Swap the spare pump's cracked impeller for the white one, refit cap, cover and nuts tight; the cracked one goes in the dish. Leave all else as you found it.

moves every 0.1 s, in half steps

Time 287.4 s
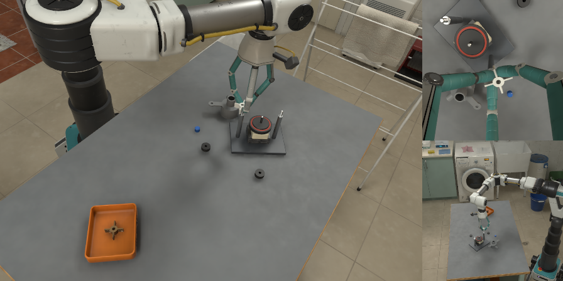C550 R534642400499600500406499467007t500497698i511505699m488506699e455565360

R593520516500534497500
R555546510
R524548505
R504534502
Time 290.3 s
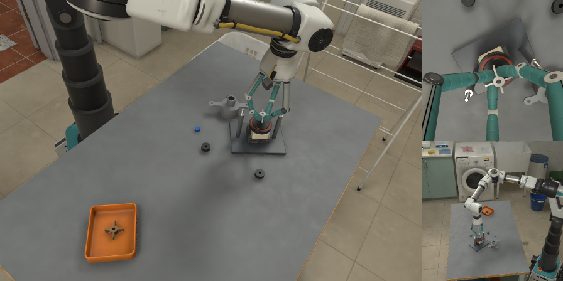C550 R545652399500600500452500588007t500497698i511506699m488507699e466552366

R489502499500614500500
R490502501500582500500
R493502501500542500500m514494495
R496502501500492500500i485500495
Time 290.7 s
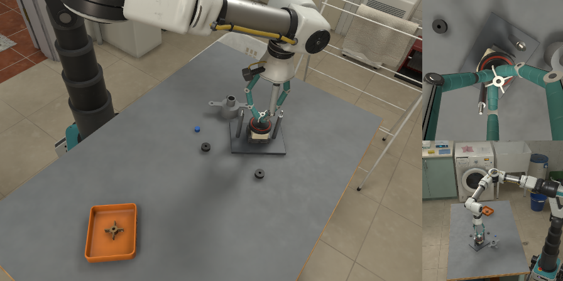C550 R544653399500600500501500600007t500496699i511504699m488507698e465552365

R500502503500452500500
R503504503500424500500
R503506503500412500500
R504506504500410500500m515496495
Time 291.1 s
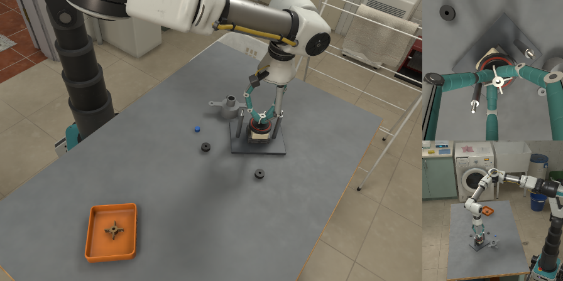C550 R544654399500600500469500595007t500496699i511505699m488506698e466551366

R503506506499412499500e511502506
R503506506499416499500
R500506506500420500500
R500506506500424500500
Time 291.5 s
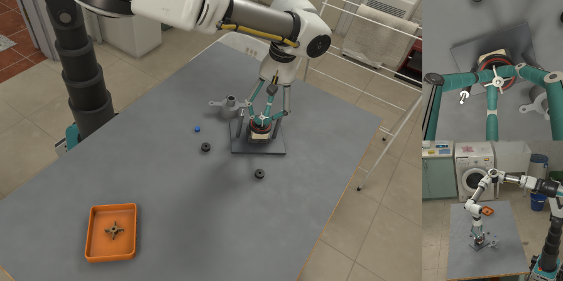C550 R545656400500600500429500570007t500496699i511505699m488506698e468551367

R500506506500432500500
R498504504500452500500t500502499i486498495m515497495
hold
R497498503501490499500
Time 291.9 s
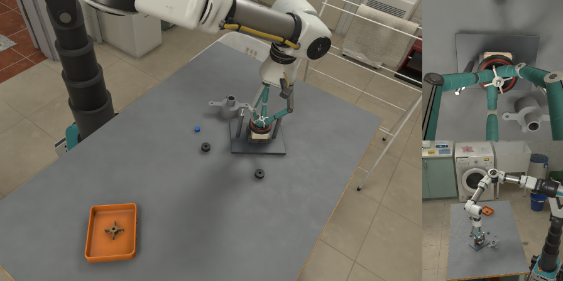C550 R545657400500600500411500545007t500496698i511505699m488506698e469550368

hold
hold
hold
Rt500501500i493499498m507498498
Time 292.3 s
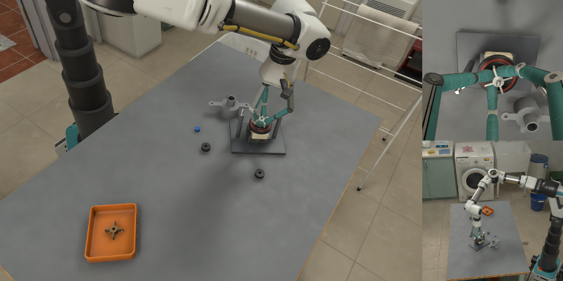C550 R546657400500600500410500544007t500496698i511505699m488507698e468551368

Rt500499500i499500500m500499500
Ri501500500m499500500
Rt500498500i501501500m499501500
Rt500498500i502502500m499502500
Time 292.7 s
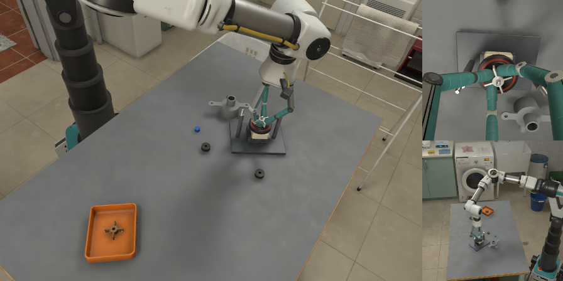C550 R546657401500600500410500544010t500495699i513505699m486507699e468551368

Rt500497500i502502500m498502500
Rt500487500i508506500m493505500
Ri509507500
Rt500490501i506505501
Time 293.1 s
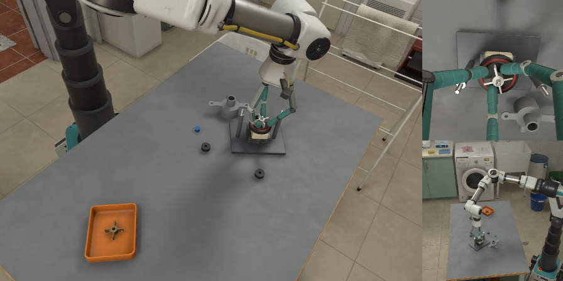C550 R546657401500600500410500544028t500483699i519510699m481511699e468551368

Ri502501501m500500501
R496484501m502499501
R496460501m503498500
R486434502i499500500
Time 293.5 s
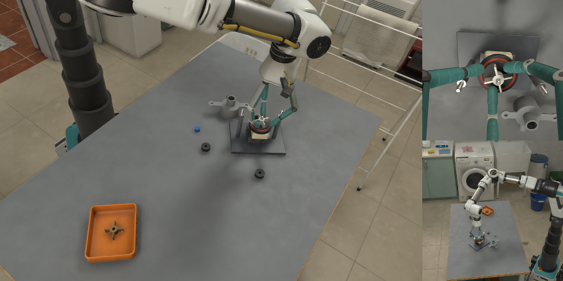C550 R546655401500600500410500544031t500480700i521512700m481511700e468551367

R466412507i498499500
R432420511i497499500
R397446518499498501500e409626453
R372482522e398662463
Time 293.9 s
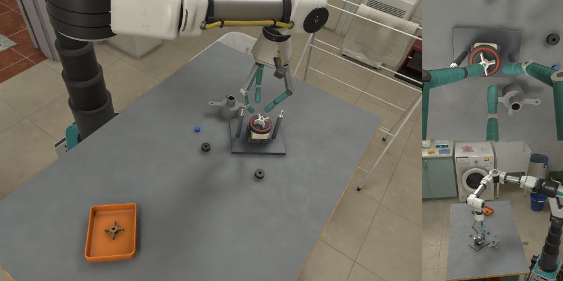C550 R537643402501600501410500544029t500480700i518511700m482510699e457561361

R359510523e393666478
R360532522e391648491
R365552521499502501500e391624499
R380570520
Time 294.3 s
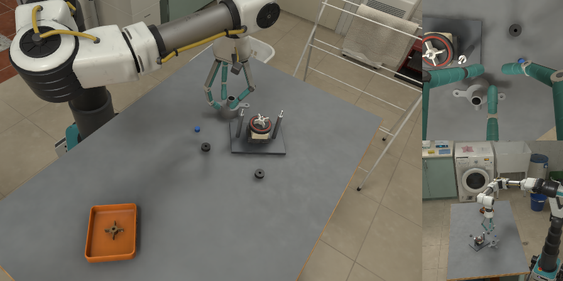C550 R516647405501600500410501543028t500480700i518511700m482510699e440586358

R403586515
R430590512
R456584508
R477564505
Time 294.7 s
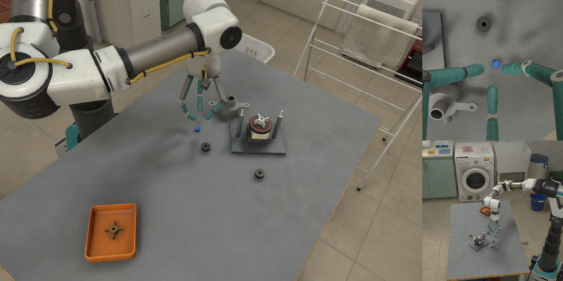C550 R503659407500600500410500544028t500480700i518511700m482510699e428596359

R489538502
hold
hold
hold
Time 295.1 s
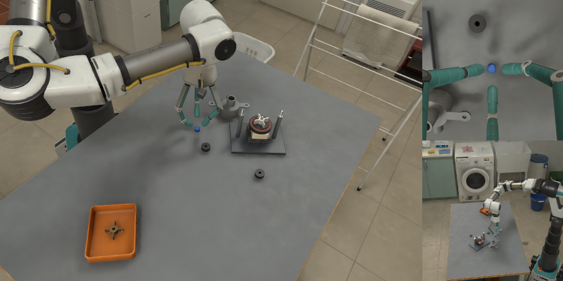C550 R501666407500600500410500544028t500480700i518511700m482510699e426598360

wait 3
R501498501
hold
hold
R500498503
hold
hold
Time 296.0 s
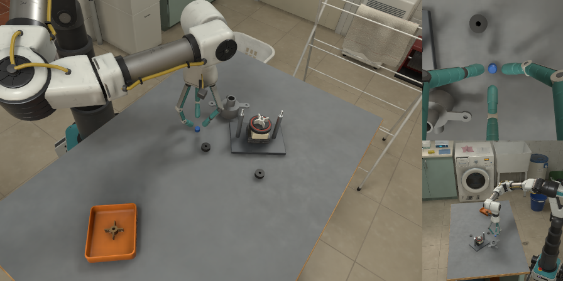C550 R502666408500600500410500544028t500480700i518511700m482510699e427598360

hold
R499514501
R497530503
R497540503
R498536504
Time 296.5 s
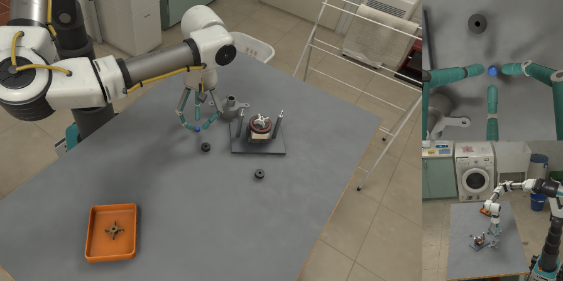C550 R502670408500600500410500544028t500480700i518511700m482510699e426598360

R498526504
R499518501
R499510501
hold
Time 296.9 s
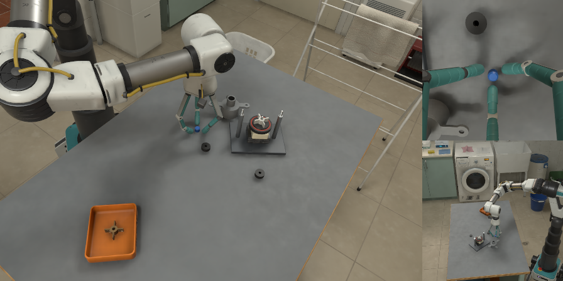C550 R502674408500600500410500544028t500480700i518511700m482510699e426599361

hold
hold
Rt500503500i497498500m502499500
Rt500505500i495497500m504498500
Rt500505500
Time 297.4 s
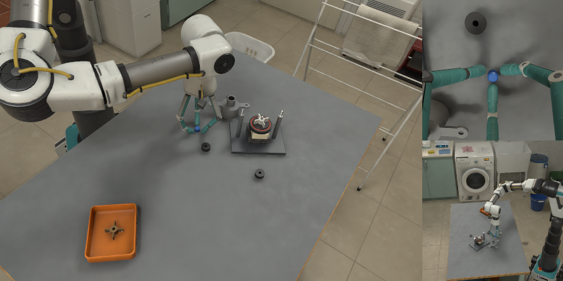C550 R502674408500600500410500544021t500484700i515509700m485509699e426599361

Rt500505500i495497500m504498500
Rt500505500i495497500m504498500
Rt500505500i495497500m504498500
R499498501t500505500i495497500m504498500
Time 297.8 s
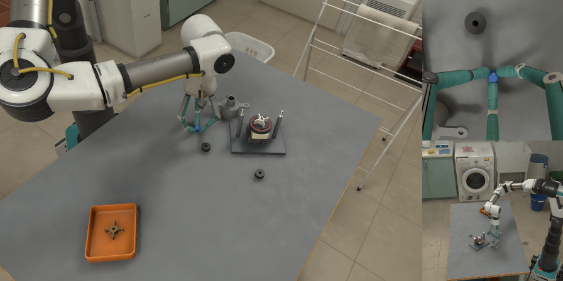C550 R502674408500600500410500544012t500489700i511506700m488507700e426599361

Rt500502499i496498498m502498499
Rt500506497i491495496m507495497
Rt500507497i490494495m509494496
R499496501i491495497m509496497
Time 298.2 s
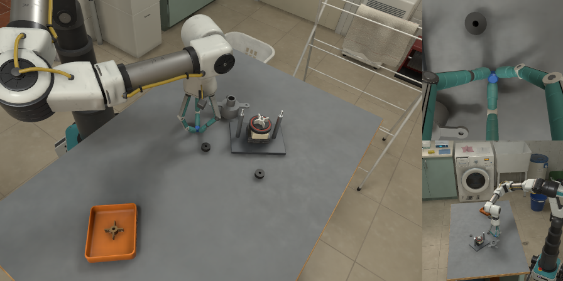C550 R502674408500600500410500544010t500490699i509506699m488506699e426599361

R499486501t500506498
R499474501500498500500m509496497
R501454501500496500500i491495496
R506436500500492500500
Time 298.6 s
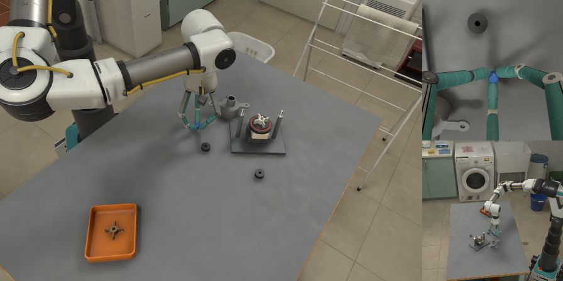C550 R502670408500600500410500543010t500490699i510506700m489507699e426599360

R518414499500488500500
R533398497500486500500
R554392494500486500500
R574396492500486500500
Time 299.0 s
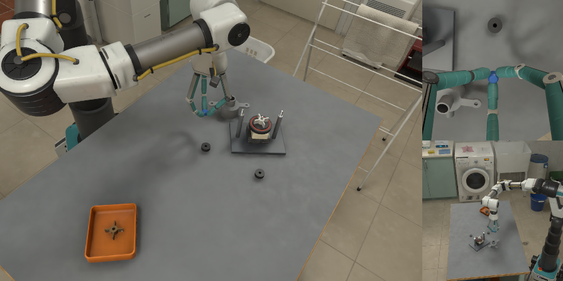C550 R508655407500600500407500536010t500490699i510506699m489507699e432593359

R593410489500486500500
R607426486500484500500
R618446484500484500500
R623466483499484499500
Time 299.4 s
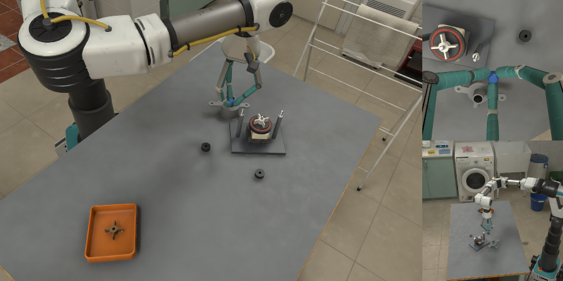C550 R523645405499600500404499529010t500490699i510506699m489507699e447578359

R617488483499486499500
R604508484500486497500e588356537
R577526487500490497500
R550538492
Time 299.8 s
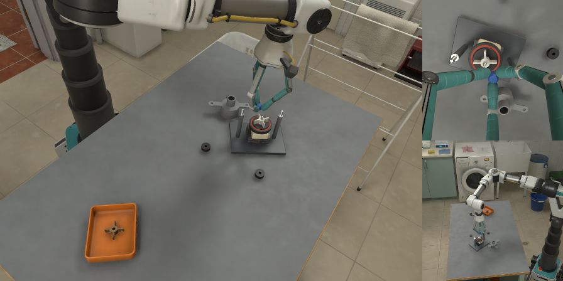C550 R541646402499600500402499521010t500490699i510506699m489507699e462553364

R524530497500496497500
hold
R500504500
hold
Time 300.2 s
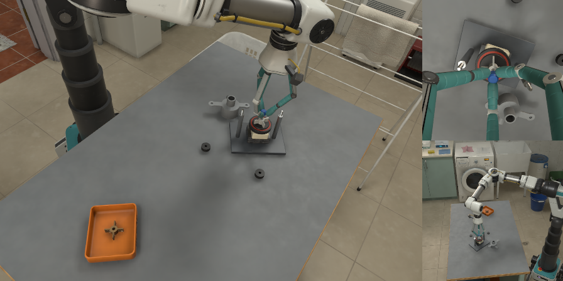C550 R544649401500600500402500519010t500490699i510506699m489507699e466550366

R496498501
Ri491496497m510496496
hold
hold
R494496503
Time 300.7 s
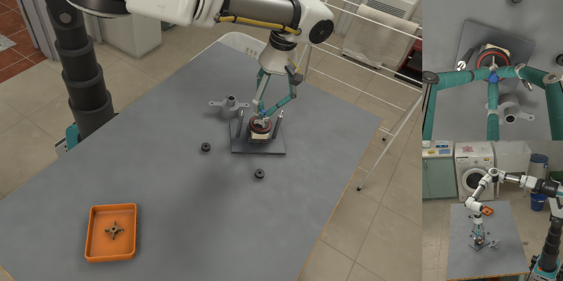C550 R544649401500600500402500519010t500490699i510506700m489507699e466551366

hold
R493496501
hold
hold
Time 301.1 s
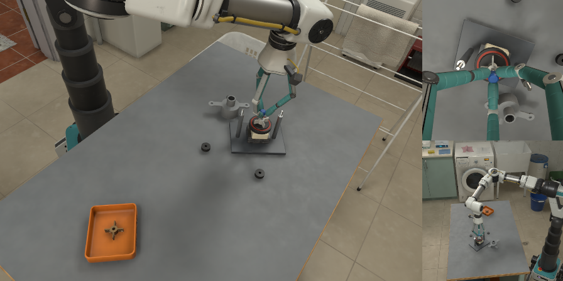C550 R543649401500600500402500519010t500490699i510506700m489507699e465551366

hold
hold
R499500501
R500504500500502500500
R500506500500508500500
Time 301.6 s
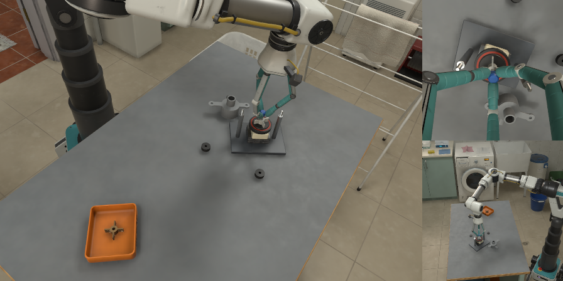C550 R544650401500600500402500520010t500490699i510506700m489507699e465551366

R500506500500516500500t500505499i490497497m508495497
R499504501499528499500
R497504500499540499500
R496504501500546500500
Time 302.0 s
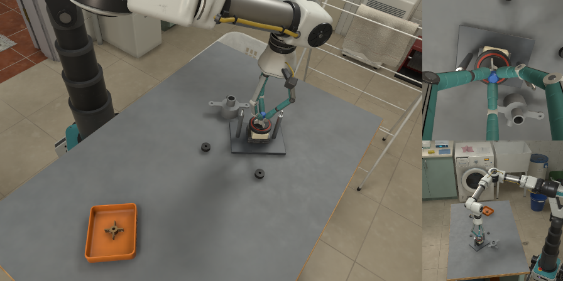C550 R544651401500600500405500532010t500490699i509507700m489506699e466550366

R496504501501550499500
R496504501501550499500i490495496m509496497
R494504500500550500500
R494504500500546500500
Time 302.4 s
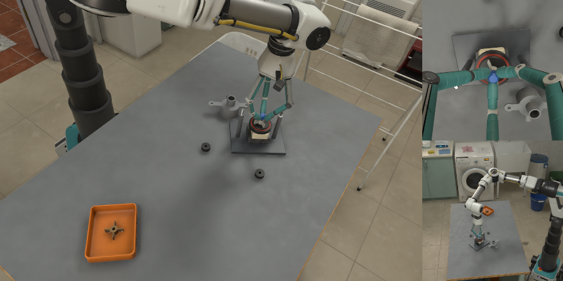C550 R544652401500600500420500560010t500490699i509506699m489507699e466550366

R496504501500540500500
R496502501500526500500
R496500501500514500500
hold
